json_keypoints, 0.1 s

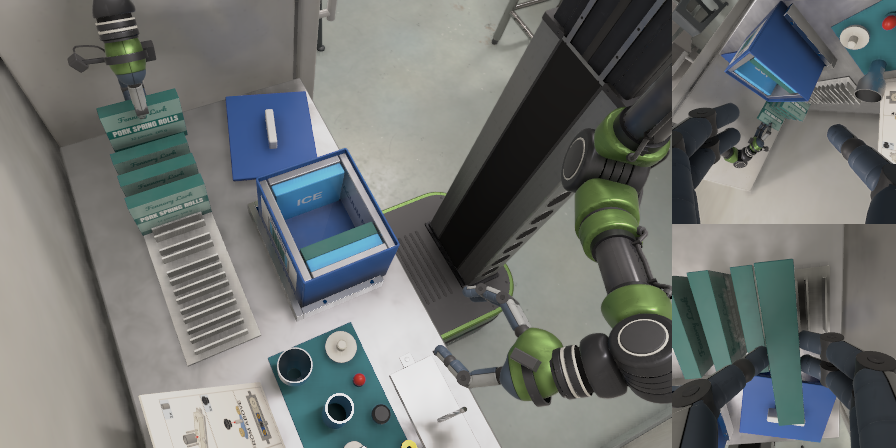R 689 -280 1046, 7 0 -100, -2 -100 0, 20, tips 0 -19 144, 12 19 146, -12 19 146. L 391 321 1124, 26 -78 -56, 77 52 -36, 74, tips 0 46 146, 12 -45 147, -12 -45 147. Base. Camera 692 403 1823, -26 -37 -89, -90 43 9
{"right": {"points": [680.1, -280.4, 1165.6, 689.1, -260.3, 1046.0, 688.2, -300.6, 1045.9], "thumb": [0.0, -18.7, 144.4], "index": [11.5, 18.6, 145.9], "middle": [-11.5, 18.9, 146.0]}, "left": {"points": [359.2, 415.0, 1191.2, 427.3, 345.6, 1106.6, 354.6, 296.5, 1140.8], "thumb": [0.0, 46.3, 145.6], "index": [11.5, -45.2, 146.8], "middle": [-11.5, -44.9, 146.7]}, "base": [0.0, 0.0, 0.000]}

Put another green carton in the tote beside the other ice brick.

{"right": {"points": [662.6, -258.6, 1227.8, 670.6, -246.5, 1108.0, 670.1, -272.1, 1108.1], "thumb": [0.0, -8.0, 140.3], "index": [11.5, 8.8, 142.7], "middle": [-11.5, 9.9, 143.3]}, "left": {"points": [359.3, 415.2, 1191.0, 427.8, 345.9, 1106.3, 354.5, 296.4, 1140.8], "thumb": [0.0, 46.5, 145.6], "index": [11.5, -45.1, 146.8], "middle": [-11.5, -45.0, 146.5]}}
